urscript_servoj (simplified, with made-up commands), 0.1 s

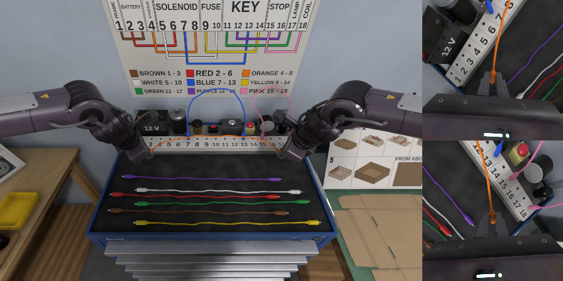R joints 108 53 -118 105 -54 -6 -99, 566 -225 86, 39 11 -91, 80 -53 27, 11. L joints 107 50 -117 105 -55 -8 -95, 564 201 87, 39 -12 -91, -80 -54 -27, 11. Torso joints 832. Base. Head 0 46. Camera 137 0 584, 70 0 -72, 0 -100 0
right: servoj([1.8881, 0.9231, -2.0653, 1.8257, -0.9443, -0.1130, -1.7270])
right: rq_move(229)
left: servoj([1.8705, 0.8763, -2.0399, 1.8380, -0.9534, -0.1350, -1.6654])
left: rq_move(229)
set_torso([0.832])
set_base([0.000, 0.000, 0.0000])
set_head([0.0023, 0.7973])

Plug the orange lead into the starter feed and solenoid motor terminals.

right: servoj([1.8616, 0.9532, -2.0589, 1.8773, -0.8187, -0.1901, -1.6285])
right: rq_move(255)
left: servoj([1.8394, 0.9671, -2.0275, 1.8850, -0.8337, -0.2048, -1.6297])
left: rq_move(255)
set_base([0.000, 0.000, 0.0001])
